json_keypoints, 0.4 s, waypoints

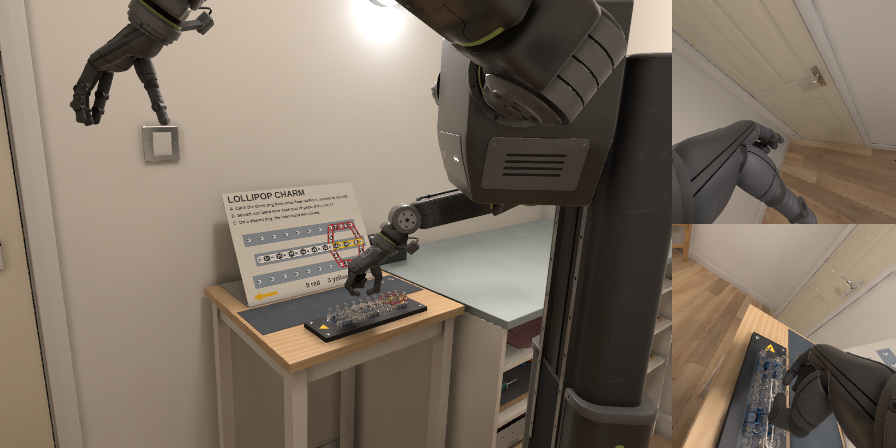R 249 -307 63, 0 0 -100, 96 28 0, 5, tips 15 27 90, 15 53 92, 5 36 62, -8 34 55, -18 33 50. L 568 71 461, 0 0 -100, -100 0 0, 81, tips 13 10 103, 18 -89 104, 3 -89 105, -11 -90 102, -24 -88 86. Base. Camera 238 682 466, 7 -97 -23, -100 -8 1
{"right": {"points": [249.7, -307.1, 183.5, 237.1, -311.0, 63.5, 261.2, -303.8, 63.4], "thumb": [14.8, 26.6, 90.3], "index": [14.8, 52.6, 91.9], "middle": [5.4, 36.2, 62.4], "ring": [-8.4, 34.2, 55.3], "little": [-17.7, 33.2, 49.7]}, "left": {"points": [568.6, 70.6, 580.6, 518.1, 70.7, 460.7, 618.7, 70.7, 460.6], "thumb": [12.6, 10.3, 103.3], "index": [17.7, -89.0, 104.3], "middle": [3.3, -89.5, 105.3], "ring": [-10.5, -90.1, 102.1], "little": [-23.6, -87.9, 85.7]}, "base": [0.0, 0.0, 0.000]}

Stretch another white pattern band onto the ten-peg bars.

{"right": {"points": [249.9, -309.2, 187.5, 237.6, -313.6, 67.5, 261.1, -305.2, 67.4], "thumb": [14.8, 26.8, 90.3], "index": [14.7, 52.0, 91.7], "middle": [5.7, 36.4, 62.1], "ring": [-8.4, 34.2, 54.4], "little": [-18.4, 33.3, 48.9]}, "left": {"points": [568.6, 70.5, 580.6, 518.2, 70.6, 460.6, 618.8, 70.7, 460.5]}, "base": [0.1, 0.0, 0.001]}
